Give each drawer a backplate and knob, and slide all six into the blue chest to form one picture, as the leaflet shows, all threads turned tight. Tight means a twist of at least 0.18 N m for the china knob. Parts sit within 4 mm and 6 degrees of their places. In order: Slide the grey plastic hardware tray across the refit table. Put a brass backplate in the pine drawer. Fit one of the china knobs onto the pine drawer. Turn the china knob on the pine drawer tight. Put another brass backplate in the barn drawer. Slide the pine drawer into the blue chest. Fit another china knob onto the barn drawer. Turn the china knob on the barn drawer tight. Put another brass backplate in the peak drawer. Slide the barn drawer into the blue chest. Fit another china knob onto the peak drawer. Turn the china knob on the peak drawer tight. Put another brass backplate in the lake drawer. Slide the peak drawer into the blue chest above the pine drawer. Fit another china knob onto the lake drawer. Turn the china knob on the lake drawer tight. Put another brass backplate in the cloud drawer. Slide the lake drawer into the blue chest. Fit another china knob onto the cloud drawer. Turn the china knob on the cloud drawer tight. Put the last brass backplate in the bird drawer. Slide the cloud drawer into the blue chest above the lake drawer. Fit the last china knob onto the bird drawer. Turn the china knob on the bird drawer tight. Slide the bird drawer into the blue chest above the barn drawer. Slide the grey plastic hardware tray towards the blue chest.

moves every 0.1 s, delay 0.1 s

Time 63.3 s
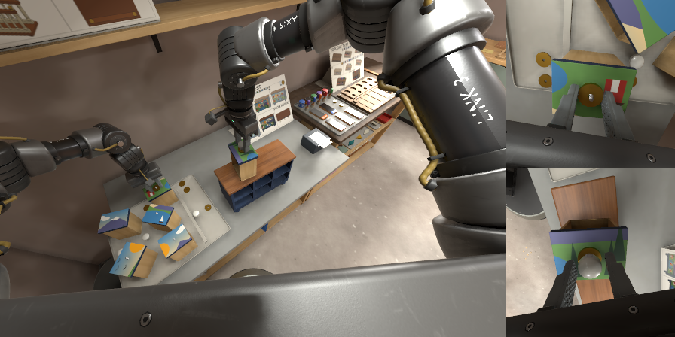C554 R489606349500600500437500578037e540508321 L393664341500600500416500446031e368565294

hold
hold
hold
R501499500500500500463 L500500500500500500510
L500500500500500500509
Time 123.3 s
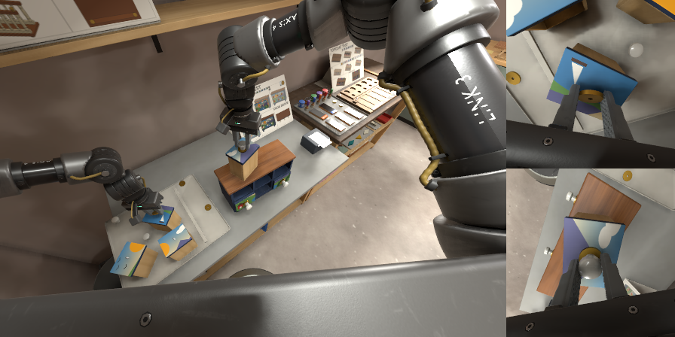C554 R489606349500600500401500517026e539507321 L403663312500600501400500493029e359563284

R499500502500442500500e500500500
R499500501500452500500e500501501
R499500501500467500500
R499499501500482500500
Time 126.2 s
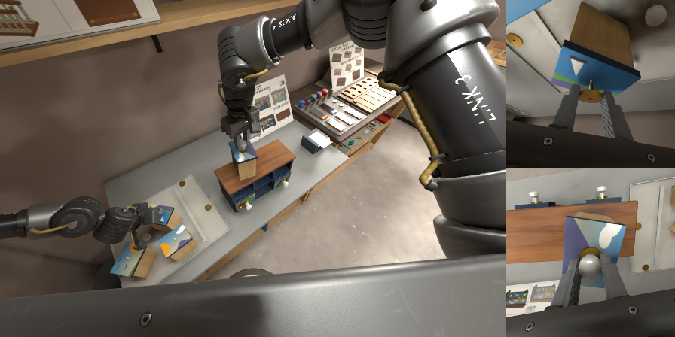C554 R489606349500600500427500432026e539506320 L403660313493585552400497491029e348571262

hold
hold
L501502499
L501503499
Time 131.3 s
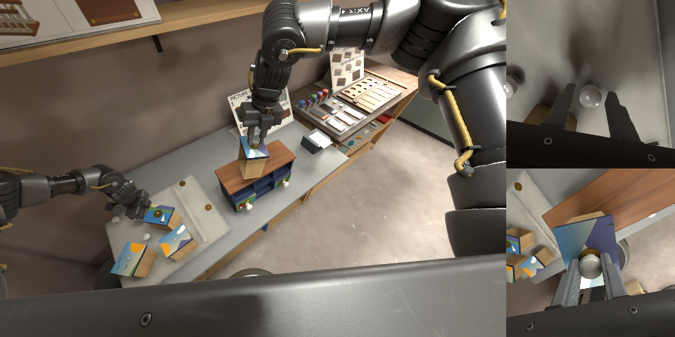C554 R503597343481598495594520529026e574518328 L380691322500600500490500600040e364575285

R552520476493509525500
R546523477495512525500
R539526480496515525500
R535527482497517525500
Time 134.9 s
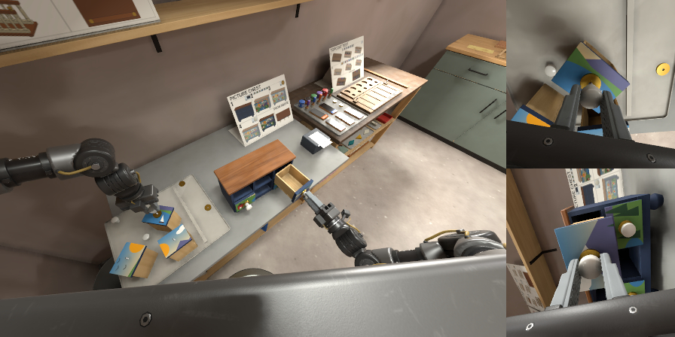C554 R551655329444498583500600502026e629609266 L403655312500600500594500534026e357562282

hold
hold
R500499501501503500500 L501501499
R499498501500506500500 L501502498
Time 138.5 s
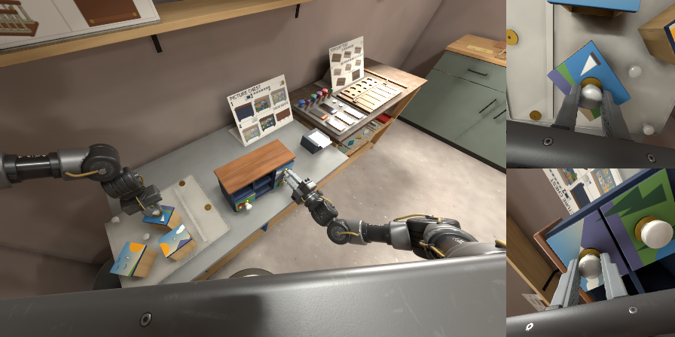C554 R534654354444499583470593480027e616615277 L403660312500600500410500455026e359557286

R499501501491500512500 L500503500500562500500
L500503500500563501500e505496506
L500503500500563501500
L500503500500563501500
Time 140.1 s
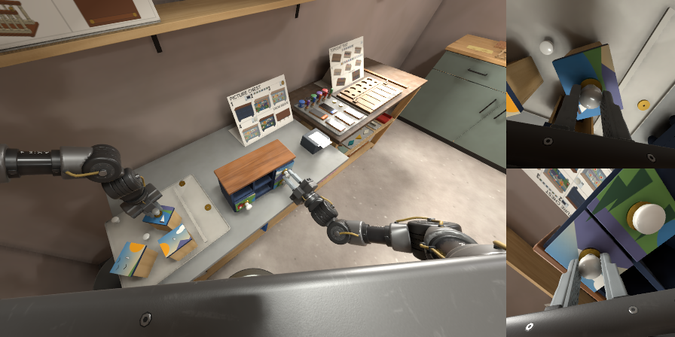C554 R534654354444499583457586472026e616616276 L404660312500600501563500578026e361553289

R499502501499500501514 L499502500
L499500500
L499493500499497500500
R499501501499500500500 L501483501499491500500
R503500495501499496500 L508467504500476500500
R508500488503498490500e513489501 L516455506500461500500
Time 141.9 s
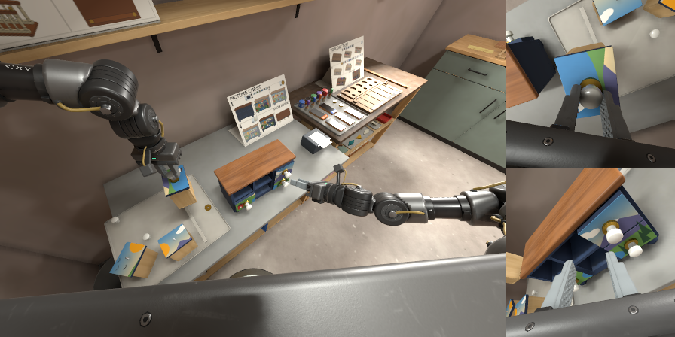C554 R539641336434548558575548546040e640579283 L434614325500600500401500488026e382521303

R497483491519465465500 L533478514500437500500e530484511
R497484491518463466500 L533480514500438500500e533481509
R497484491517461468500 L534481515501438500500e534484509
R497484491516460469500 L536482516500437500500e536486509
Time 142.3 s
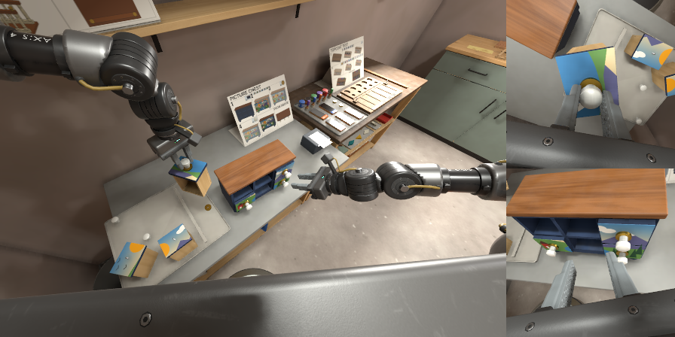C554 R538634332438566543554497584040e640566290 L447605331500600500444500417026e395514307

R497483490515459470500 L538483516500437500500e538488509
R496484490514458472500 L540485517500437500500e539492509
R496484490513456473500 L542489518501437500500e544495509
R496484489511455474500 L546492520501437500500e547498509
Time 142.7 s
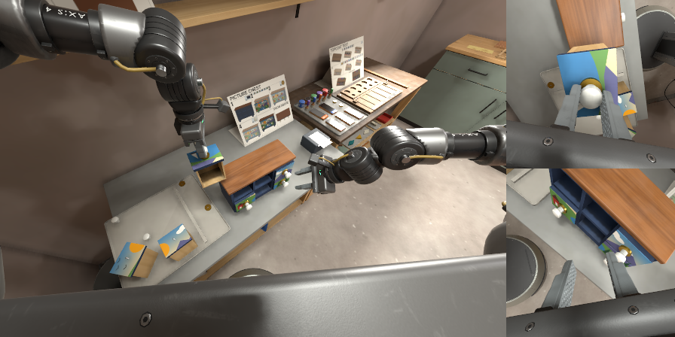C554 R537628328449581528496466594040e632552303 L461599337500600500524500403026e410509311

R496483488510454476500 L550497521500438500500e551506510
R496483487508453477500 L551503521500441499500e553511509
R495484486507452478500 L543511517500452499500e546513507
R494484484505452479500 L531516513501465500500e535514505
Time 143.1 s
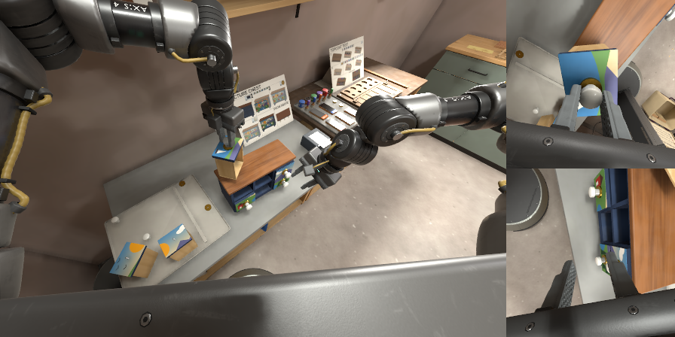C554 R536621324465593514432465565040e618538314 L480597346500600499588500453026e430511315

R492486480504451480500 L516517507501478500500e519515505
R490490477502451481500 L505514502501487500500e507512504
R490501478501452483500 L499510500e500508503
R492512481500456485500 L499508499e500505502
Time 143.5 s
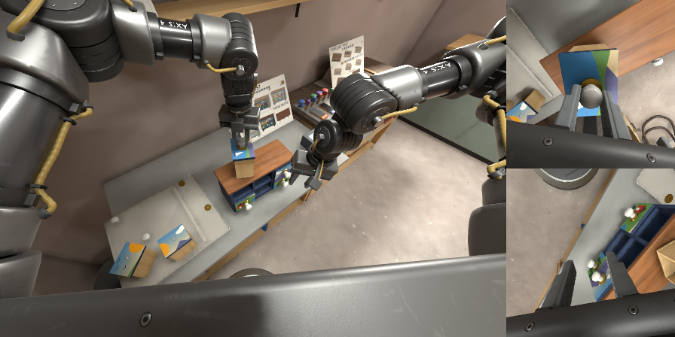C554 R534616317486599504401486506040e599525323 L489604349500600500599500487026e439516317

R497519488499469490500 L500505500500509500500
R500519495499482496500 L501504500500522500500
R502513499499492499500 L501504500500539500500
L501504500500553500500
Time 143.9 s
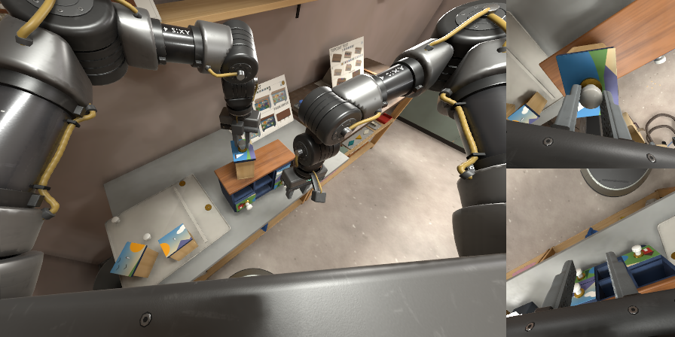C554 R532622312500600500408500461040e585527328 L489605350500600500597500477026e440517317

R500501501 L500504500500561500500
L500504500500563500500
L500504500500563500500
L501504500500563500500e509488494
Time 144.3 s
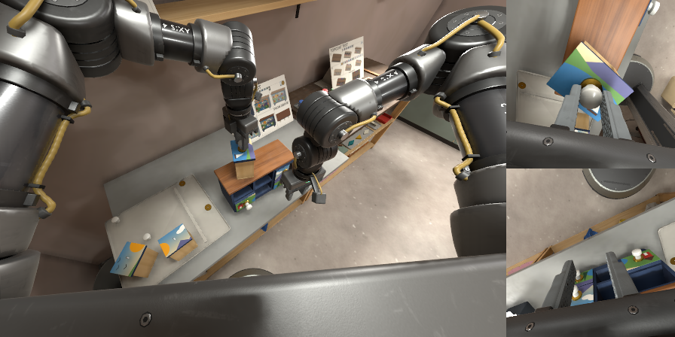C554 R532623312500600500409500459040e584528329 L489605350500600500556500417026e441513316

L501504500500563501500e511486493
L501504500500563501500e509491495
L500504500500564500500e505495497
L500504500500563500500e502499499
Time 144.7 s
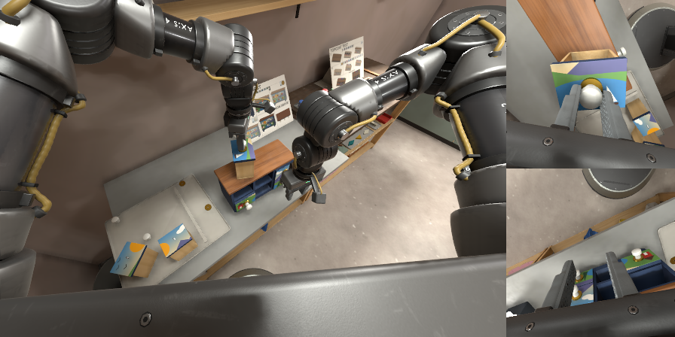C554 R532623312500600500409500459040e584528329 L489605350500600500476500403026e444508314

L500504499500563500500e501502501
L500504499500563500500e500503502
L500504499500564500500e500502501
L500504499500564500500e500502501
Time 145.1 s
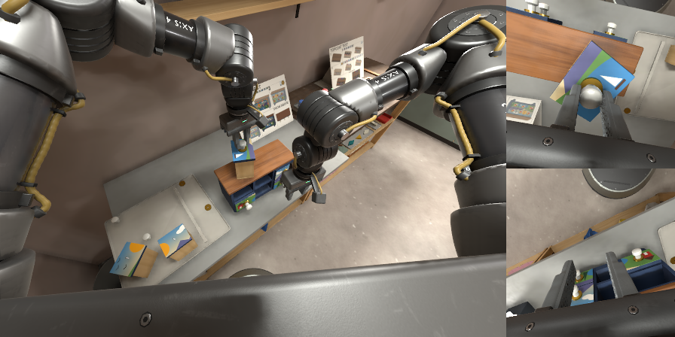C554 R532623312500600500409500459040e584528329 L489605350500600500412500452026e444507313

L500504499500563500500e501502501
L500504499500562500500e500502501
L500504499500563500500e500503501
L500504499500563500500e500503501
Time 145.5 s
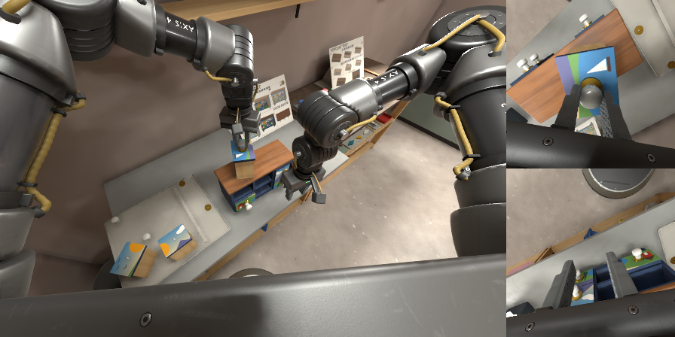C554 R532623312500600500409500459040e584528329 L489605350500600500406500534026e445507313

L500504499500564500500e500502501
L500504499500564500500e500501501
L500504499500563500500e500502501
L500504499500563500500e500502501
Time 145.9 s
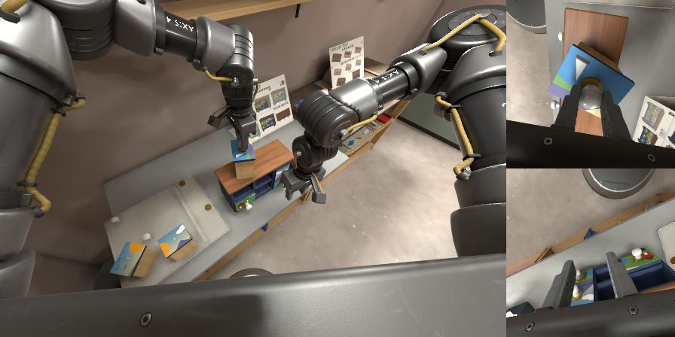C554 R532623312500600500409500459040e584528329 L489605350500600500462500593026e445507313

L499504499500564500500e500502501
L499504499500563500500e500501501
L499504499500563500500e503497498
L499504499500560500500
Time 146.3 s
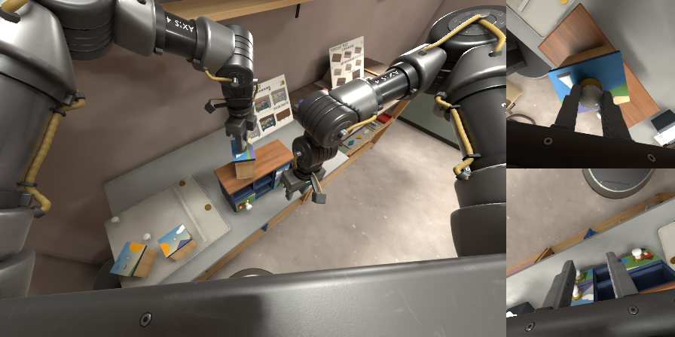C554 R532623312500600500409500459040e584528329 L489605350500600500544500590026e445507313

L499504499500550500500
L499504499500536500500
L500504499500520500500
L500504499500509500500
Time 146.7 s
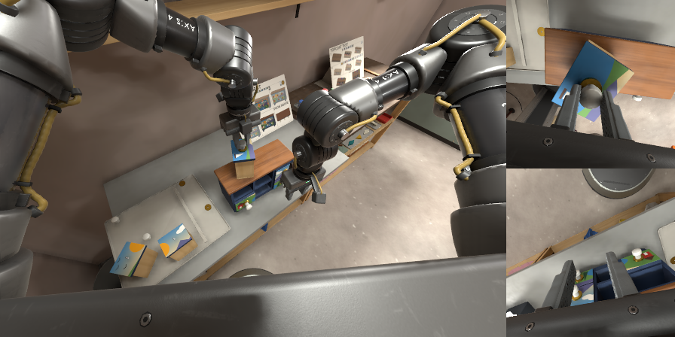C554 R532623312500600500409500459040e584528329 L489605350500600500590500544026e447504311

hold
hold
L500502499500500500517
L500501499
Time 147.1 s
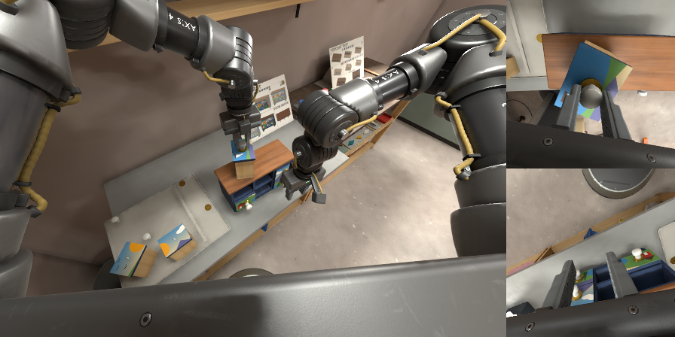C554 R532623312500600500409500459040e584528329 L489605350500600500593500537026e448503311

hold
L499498500
L499491500500498500500
R500499500 L498483499500496500500
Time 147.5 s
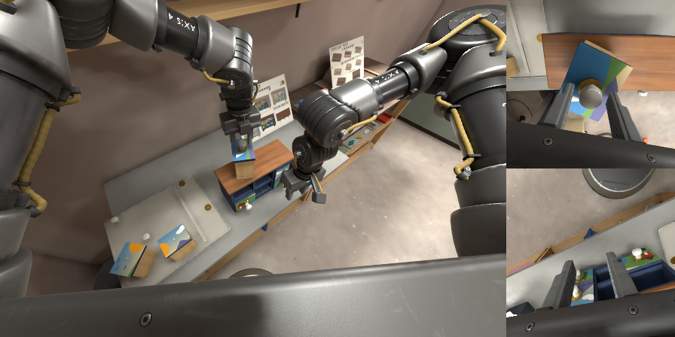C554 R532623312500600500409500459040e584527328 L489605349500600500593500538043e447503310

R499493500500499500500 L490475498500490500500
R498485501500497500500 L478474497500484500500
R491472506500493500500 L459487494500475500500
R484462513500488500500 L445506490500467500500
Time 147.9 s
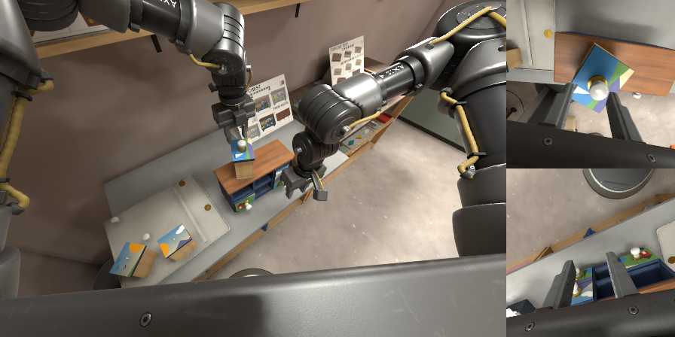C554 R531619312500600500410500456040e584525328 L483596349500600500585500552043e442498308

R474455522500482500500 L442528487500460500500e439521511
R466455528500477500500 L447544485499456500500
R461458533500474500500e469460489 L456555485499453500500
R460464536500472500500e462462488 L465560485500451500500
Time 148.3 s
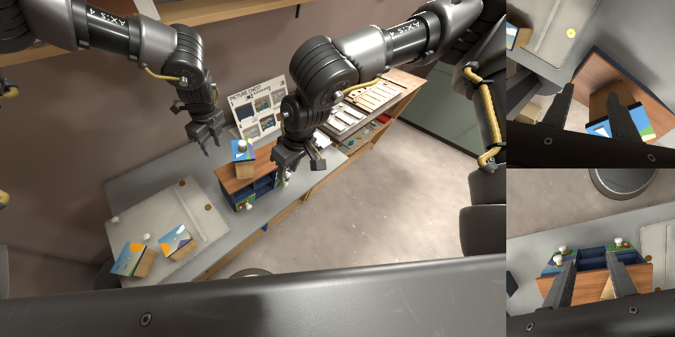C554 R521602321500600500424500435040e581513325 L463608344500600500546500589043e422504311

R458469539501471500500 L472563485500449500500
R455475540501471500500 L476565484500449500500
R453484541500473500500 L480568486500450500500
R453494542500475500500 L483569488500452500500e481566506
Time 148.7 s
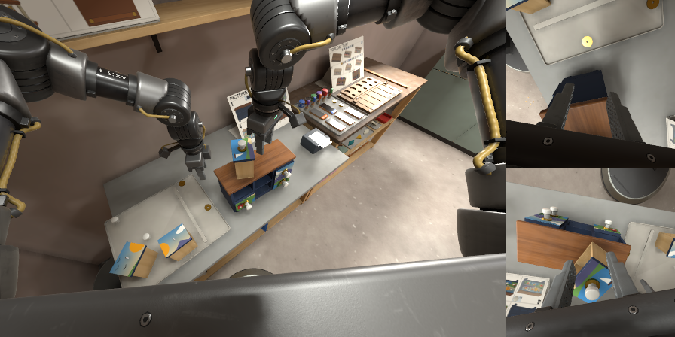C554 R504591336500600500454500411040e564502322 L451633338500600500480500598043e408523316

R460508537500480500500 L485570489500455500500e483568502
R470520528501485501500 L488569490500460501500
R484524515501491501500 L491570491500467501500e492569494
R495520506501495501500 L494569493501474500500
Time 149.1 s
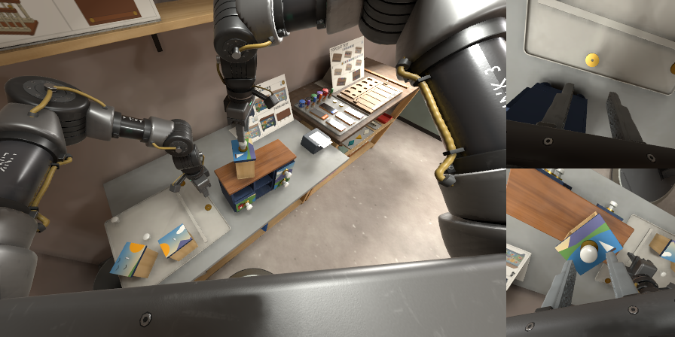C554 R490594349500600500478500403040e545505321 L447660333500600499429500570043e403549317

R501512501 L496565494501485500500
L498559497
L499544499
L499530500
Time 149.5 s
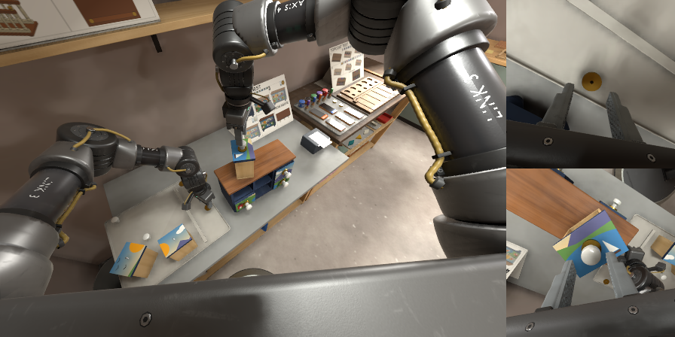C554 R489598350500600500480500402040e542509322 L444685331500600499417500556043e403572314

L500514500
hold
L501500500
hold
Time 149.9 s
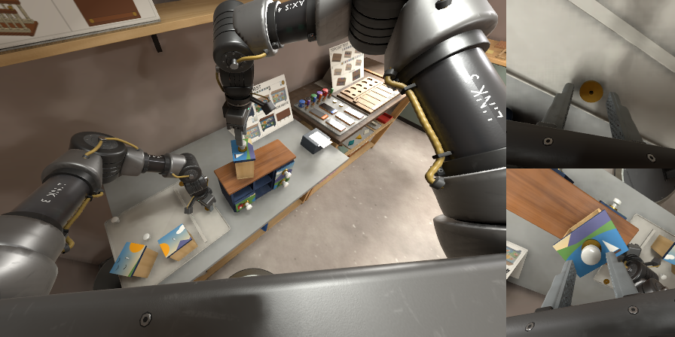C554 R489598350500600500480500402040e543509322 L444691331500600500417500556043e405578313

hold
R500509499 L500505502
R500517498 L500509502e502510497
R501520499 L500510502e500513495
R500516500 L500507501500500500460e499511495
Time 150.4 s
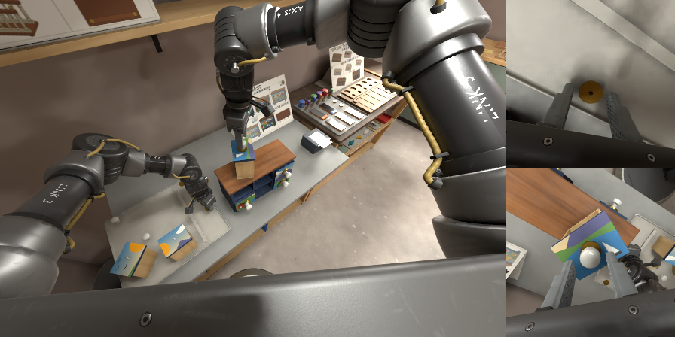C554 R489601349500600500480500402040e543510323 L444693332500600500417500556043e406579312

R500510500 L499504500500500500460
R500506499500500500460 L499501499500500500460
L500500499500500500468
hold
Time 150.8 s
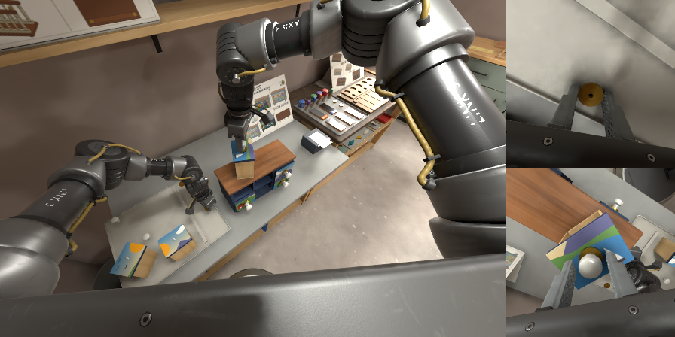C554 R489606349500600500480500402040e542514324 L444695332500600500417500556031e405582311

hold
R500500500500502500500
R500501500500511500500
R500502500500523500500 L500499500
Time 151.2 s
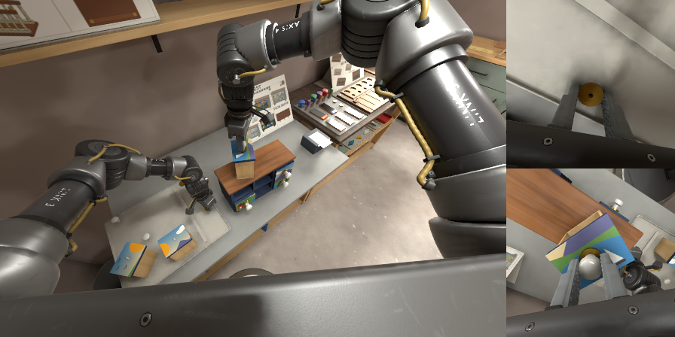C554 R489607349500600500479500402026e542514324 L444695332500600500417500556031e405582311

R500502500500540500500 L500494500500499500500
R500502500500554500500 L500486499500497500500
R499502500500561500500e501509503 L498473494500491500500
R499502500500563500500e500506502 L495461488500485500500
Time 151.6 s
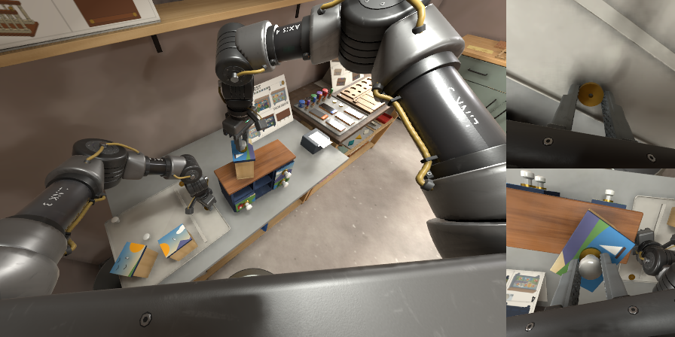C554 R489607349500600500437500423026e543517326 L444692332500600500416500555031e404581311

R499502499500563500500e499503501 L491452479500478500500
R500502499500564500500e500503501 L488448472500472500500
R500502500500564500500e500501500 L486449465499467500500
R500502500500565500500e499499499 L485451461499464500500
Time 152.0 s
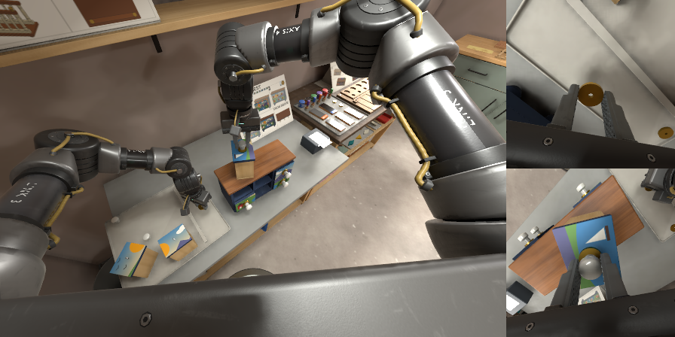C554 R489607349500600500400500496026e543518326 L441675325500600501405500530031e393571310

R499502499500564500500e499500500 L483456457499463500500
R499502499500565500500e500501500 L482461453499463500500
R499502499500564500500e500501500 L480471449499465500500
R500502500500564501500e501503501 L479481446499468500500e479486487
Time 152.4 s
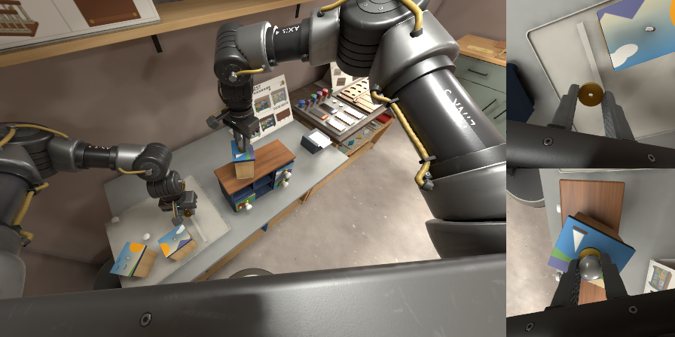C554 R489607349500600501432500573026e543518326 L435657309500600501402500482031e380563304

R500502499500564501500e501501501 L481498450499474500500e486493490
R499502500500564501500e501502501 L486512460499480500500
R500503500500564501500e500501501 L492519476499488500500
R499503500500564501500e500500500 L496517489499494500500
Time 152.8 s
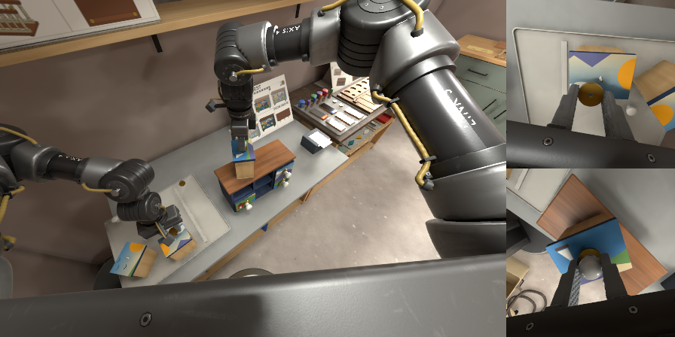C554 R489606350500600501512499599026e543518326 L428655290500600501415501448031e373560300

R500502500500564500500e500503501 L499510498
R500502499500562500500
R500503499500550500500
R500503500500537501500e502508503 L500500500
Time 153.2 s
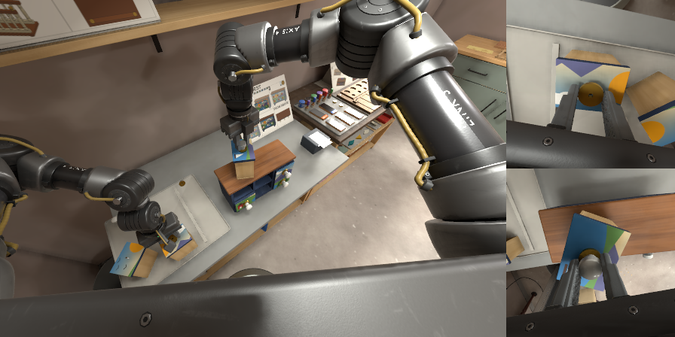C554 R489607349501600501582499557026e544519327 L427659287500600500418500443031e372565298

R500503500499521501500
hold
hold
hold
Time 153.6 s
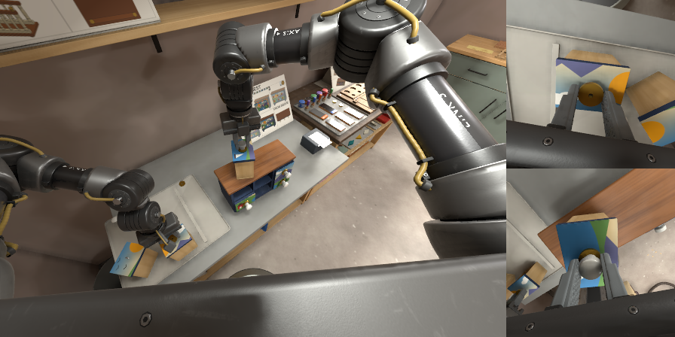C554 R489607350500600500597500526026e544521327 L427659287500600500418500443031e372565298

R499500500 L499500502
R499498500500498500500e499492497 L498501503
R499498499500489500500e498487495 L498501503
R500497499500476500500 L499502501
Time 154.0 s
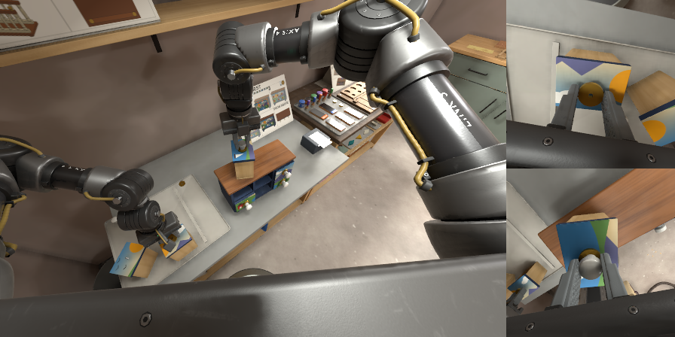C554 R489606349500600500596500528026e543520327 L426660288500600500418500443031e372564297

R500497499500459500500 L500502500
R501498499500446500500 L501503500
R501499500500438500500 L501504500
R501500500500436500500 L501506500
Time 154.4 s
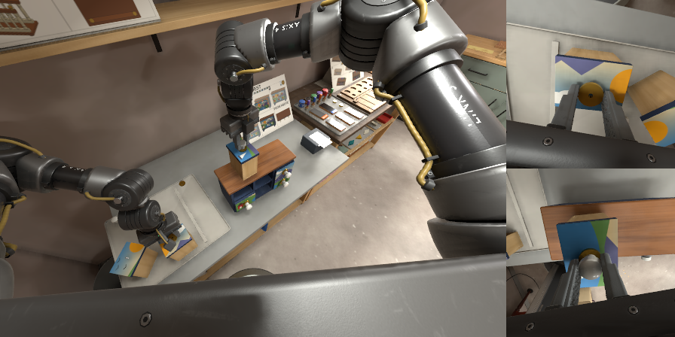C554 R489606349500600500565500576026e543516325 L426660288500600500418500443031e372565297

R500500500500435500500 L500507500
R500499499500435500500e493484492 L500507500
R500499499500435500500 L500506499
R501498499501436500500 L500504499
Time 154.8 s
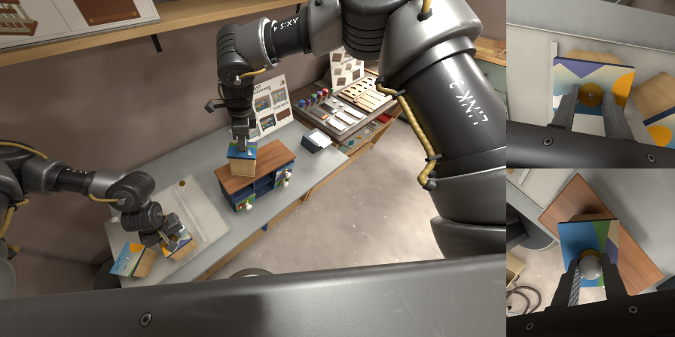C554 R489606349500600500483500599026e541511323 L427663288500600500418500443031e372567296

R501499500501436500500e496491495
R501499500500435500500e498495497
R500499500500436500500e499500500
R500499500500436500500e500501500
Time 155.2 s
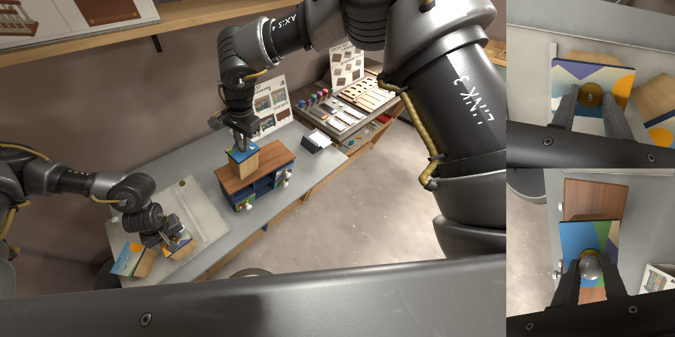C554 R489606349500600500414500551026e539507320 L426664288500600500418500443031e372568296

R500499500500436500500e500500500
R501499500500437500500e500500500
R500499500501448500500
R500500500500462500500e500499499
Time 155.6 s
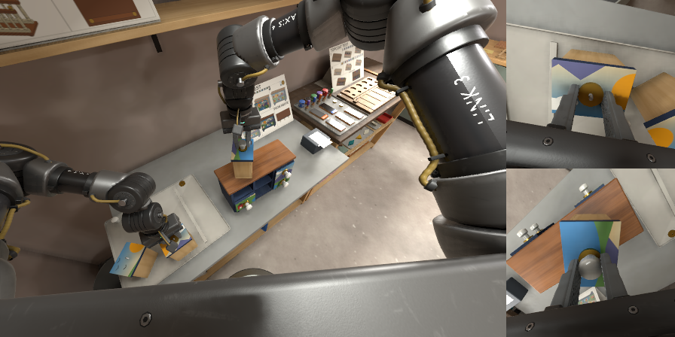C554 R489606349500600500405500470026e539507320 L426664288500600500418500443031e372568296

R500499500500479500500
hold
hold
hold
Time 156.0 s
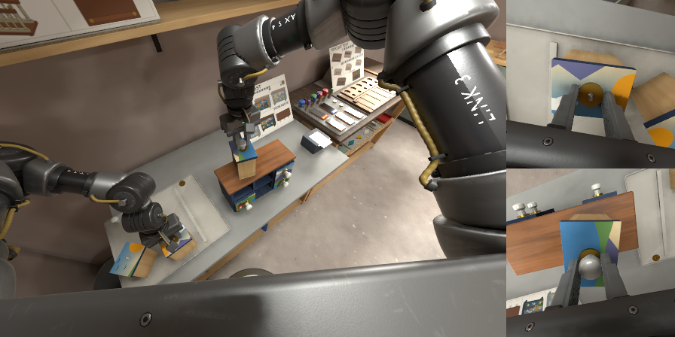C554 R489606349500600500416500446026e539507320 L426664288500600500418500443031e372568296

R501502499 L500500500500500500510
R501504498500502500500 L500500500500500500509
R500504498500511500500
R500503499500524500500 L500499500
R500503499500541500500 L500493500500498500500
